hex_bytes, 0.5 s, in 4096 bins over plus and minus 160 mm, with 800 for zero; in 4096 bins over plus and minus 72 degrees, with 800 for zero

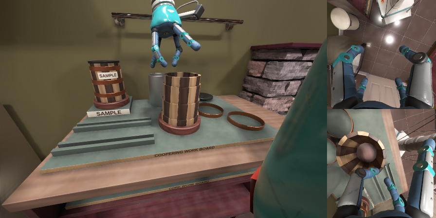R 17 18 344, 13 97 -21, -80 -2 -60, 21, tips 0 -17 123, 96 0 109, 0 17 123, -93 0 111. L -420 -27 -187, 0 100 1, 96 0 -28, 102, tips 0 58 123, 58 0 123, 0 -58 123, -58 0 123. Base. Head -46 26. Camera 255, 0 43 90, 100 0 0

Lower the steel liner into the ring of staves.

8008008008008008001CE80057281F6E68008AF800A9481190E8008AE800800800800800800305800800800800800800800800800800800800800800800800800
